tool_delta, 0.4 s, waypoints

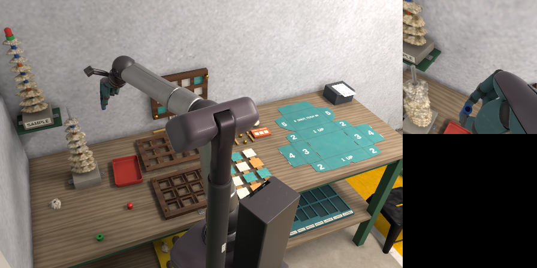R -356 770 1099, -29 95 -11, -37 0 93, 2, tips 15 35 124, 16 60 125, 7 45 63, -10 43 56, -22 42 51. Base. Camera 1152, 0 64 77, 100 -1 0

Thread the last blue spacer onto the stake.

R611527499500500500498t501513496i502488496m500500500r500500500l500500500
